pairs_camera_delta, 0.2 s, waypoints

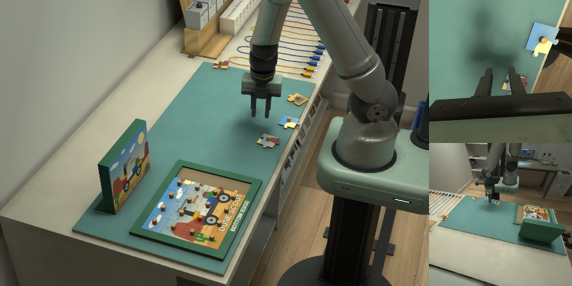R 134 -88 1804, 0 79 61, 99 9 -11, 27. Camera 1115, -1 -79 -62

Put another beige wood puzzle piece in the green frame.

position x=+39 y=-28 z=+35 rotation rx=+0.1 ry=+0.5 rz=-0.2
